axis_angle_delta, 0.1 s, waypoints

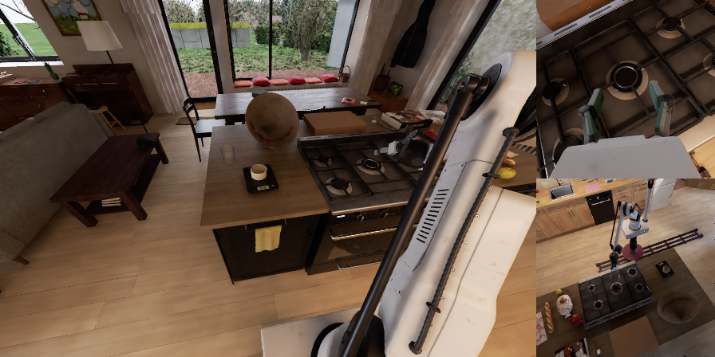R 730 -554 160, 67 -27 -69, -37 -93 0, 84. Base. Head -10 42. Camera 62 186 694, 73 -13 -67, -17 -99 0

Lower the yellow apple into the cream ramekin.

position: -0.1 0.0 0.0; rotation: 0.71 0.48 -0.52 0.4
base: 0.0 -3.3 0.0
head: -0.6 -0.1
